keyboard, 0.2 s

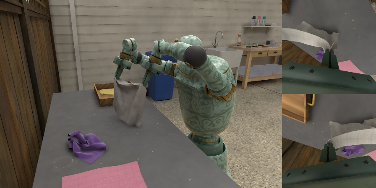R -149 312 1198, -39 91 -14, 76 23 -60, 2. L 20 311 1067, -39 91 -13, 71 21 -67, 2. Base. Camera 563, 0 33 94, 100 0 0

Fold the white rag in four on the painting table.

R> d14 r16 s1 i1 q3 j1 L> d23 r15 w9 i1 q4 j2
